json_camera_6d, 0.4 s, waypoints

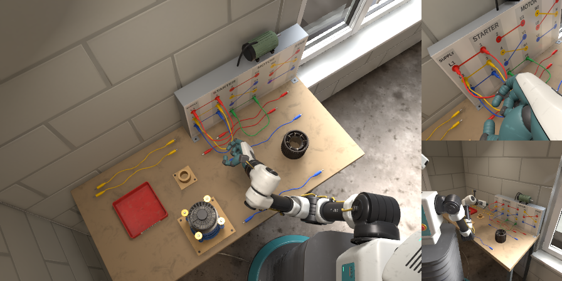R 51 46 1244, -75 8 66, 32 -83 47, 11, tips 17 28 107, 17 65 108, 6 43 74, -10 40 66, -21 39 59. Base. Camera 1418, -5 -39 -92
{"arm": {"position": [0.051, 0.046, 1.244], "rotation": [-0.583, -0.558, -0.591, 0.318, -0.826, 0.466], "gripper": 0.011, "thumb": [0.017, 0.028, 0.107], "index": [0.017, 0.065, 0.108], "middle": [0.006, 0.043, 0.074], "ring": [-0.010, 0.040, 0.066], "little": [-0.021, 0.039, 0.059]}, "base": [0.000, 0.000, 0.000]}

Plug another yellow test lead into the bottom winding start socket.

{"arm": {"position": [0.050, 0.047, 1.244], "rotation": [-0.584, -0.558, -0.590, 0.319, -0.826, 0.465], "gripper": 0.012, "thumb": [0.017, 0.028, 0.106], "index": [0.017, 0.066, 0.108], "middle": [0.006, 0.044, 0.075], "ring": [-0.010, 0.040, 0.066], "little": [-0.021, 0.040, 0.059]}, "base": [0.083, 0.070, -0.001]}
